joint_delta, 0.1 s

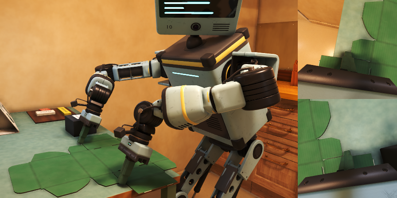R joints 111 39 -95 106 56 -73 74, 575 -167 815, 43 0 -90, 0 -100 0, 0. L joints 123 45 -111 106 62 -61 70, 581 223 815, 42 -1 -91, -2 -100 0, 0. Torso joints 369. Base. Camera 922 895 1205, -53 -83 -19, -84 54 2

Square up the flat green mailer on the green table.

R500502487558484477555500 L502534492553479491521501 T501 B500500500
